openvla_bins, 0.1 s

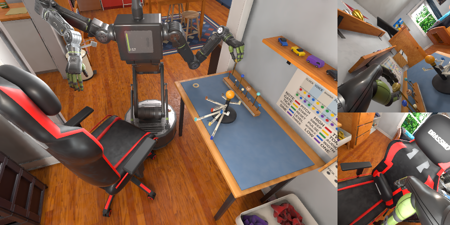R -458 -166 985, 1 67 74, 4 74 -67, 96, tips 15 -12 123, 21 106 124, 4 106 125, -13 107 122, -28 104 102. L 438 -340 1170, 27 93 26, -36 -15 92, 20, tips 15 -27 125, 24 -63 125, 6 -62 126, -10 -41 58, -21 -40 53. Base. Camera 1604, -1 -67 -74

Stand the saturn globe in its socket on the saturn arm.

128 128 128 128 128 128 255 128 128 128 128 128 128 128 128 128 128 128 128 128 128 128 119 133 112 129 136 137 12 128 128 128 128 128 128 128 128 128 128 127 127 128 128 128 128 128 128
